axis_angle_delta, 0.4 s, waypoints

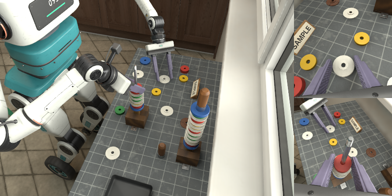R 472 -40 205, 24 59 -77, 93 -38 0, 42. L 487 224 18, 41 -50 -76, -77 -64 0, 56. Base. Camera 763 -587 870, -27 59 -76, 91 42 0

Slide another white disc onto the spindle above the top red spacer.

right position: 0.0 0.0 0.0; rotation: -0.19 -0.28 -0.94 0.1; gripper: 6.8
left position: 0.0 0.0 0.1; rotation: 0.17 0.07 -0.98 0.7; gripper: 4.5
base: 0.0 0.0 0.0
